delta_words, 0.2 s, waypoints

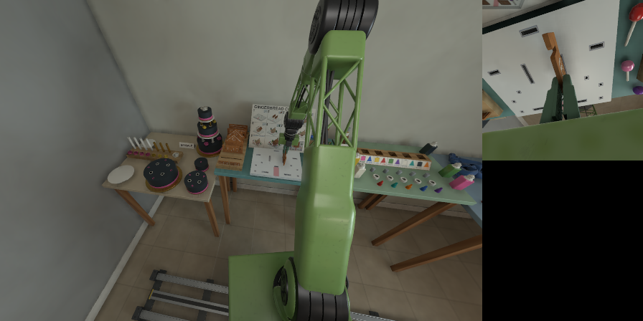R 279 702 753, 0 100 0, 99 0 -15, 5. Base. Camera 1633, 0 71 70, 100 0 0

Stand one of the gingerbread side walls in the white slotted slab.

R down 3 near 1 tipaway 1 cw 1 close 5 B500500500
